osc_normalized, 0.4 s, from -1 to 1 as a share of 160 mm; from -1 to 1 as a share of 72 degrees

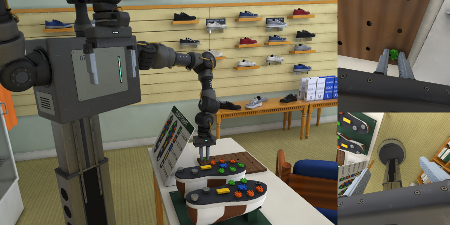R 365 -125 1356, 0 0 -100, 0 -100 0, 110. L 220 508 826, 0 0 -100, -62 -79 0, 21. Base. Camera 908 -529 1442, -64 72 -28, 76 65 -5

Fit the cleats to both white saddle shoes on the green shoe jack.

[0.000, 0.000, 0.000, 0.000, 0.000, 0.000, -1.00, 0.003, 0.000, 0.071, 0.000, 0.000, 0.000, 1.00, 0.000, 0.000, 0.000]
